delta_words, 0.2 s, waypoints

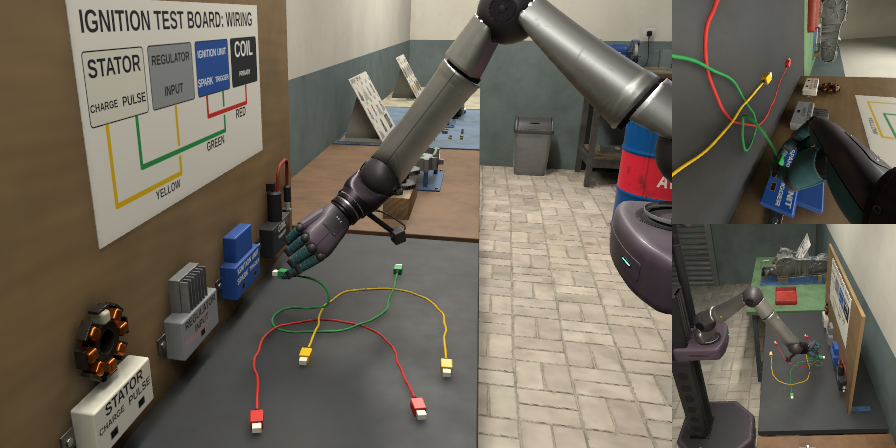R -84 429 1002, -72 67 17, -22 1 -98, 4, tips 20 32 124, 16 59 125, 7 45 63, -10 43 56, -22 41 51. Base. Camera 515, 0 32 95, 100 0 0

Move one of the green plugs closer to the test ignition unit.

R right 31 down 21 near 7 tipaway 0 close 4t500517494i503482493m500500500r500499500l501499501 B500500500
